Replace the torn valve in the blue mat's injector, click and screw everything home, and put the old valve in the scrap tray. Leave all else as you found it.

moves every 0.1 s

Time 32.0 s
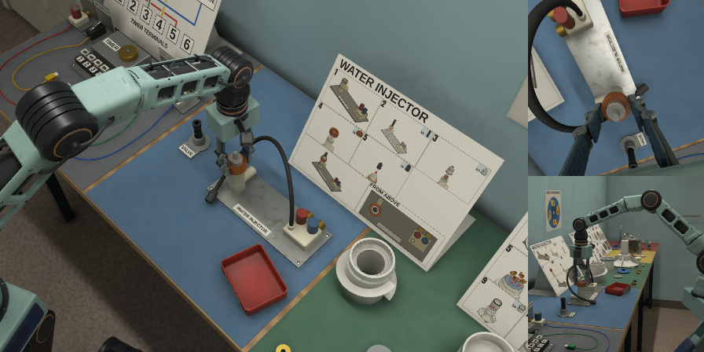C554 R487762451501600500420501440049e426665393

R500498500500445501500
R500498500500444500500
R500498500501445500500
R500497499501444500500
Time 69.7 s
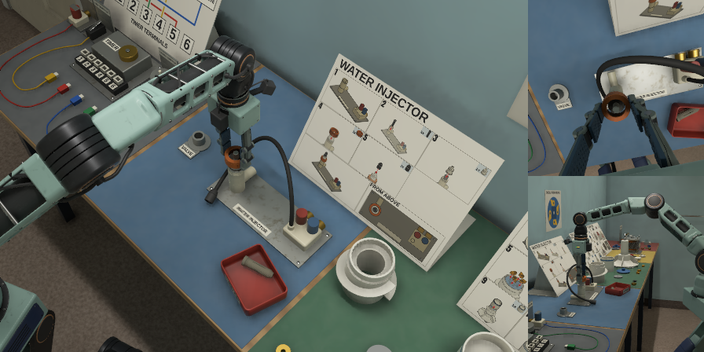C554 R487757451500600500573500432048e435669383

R500518500
R499516500
R500509500
hold
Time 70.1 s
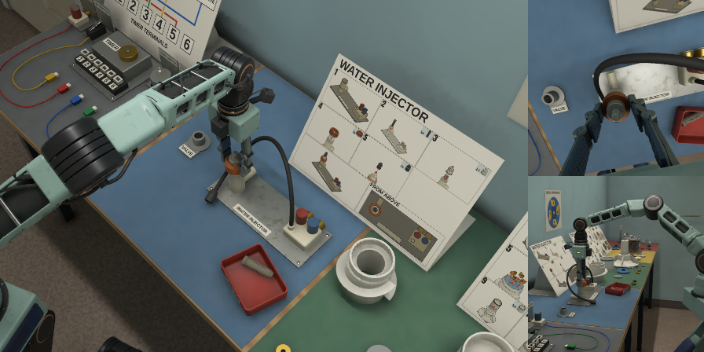C554 R487762451500600500573500432049e436671384

hold
R500501500500523500500
R500501500500545500500
R500501500500553500500
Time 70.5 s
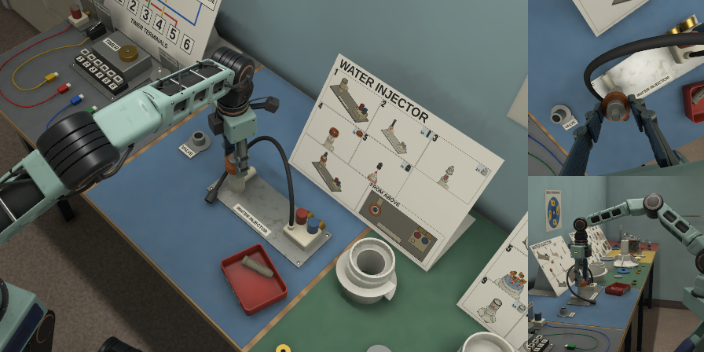C554 R487762451500600500548500412048e434670385

R500501500500555500500
R500501500499555500500
R500501500499554500500
R500501500499554500500
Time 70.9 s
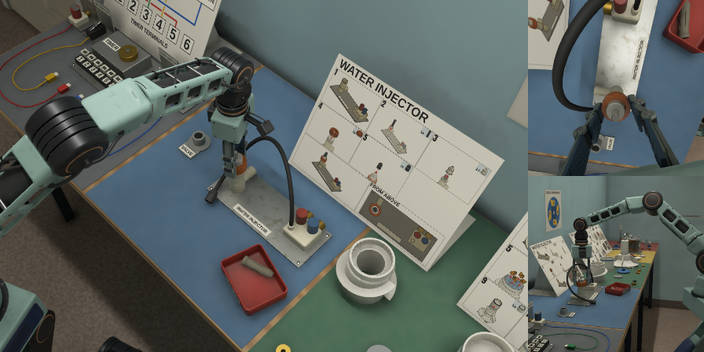C554 R487762451501600501458501409048e430667389

R500501500499554501500e495499509
R500501500499555501500
R500501500499554501500
R500501500499554501500
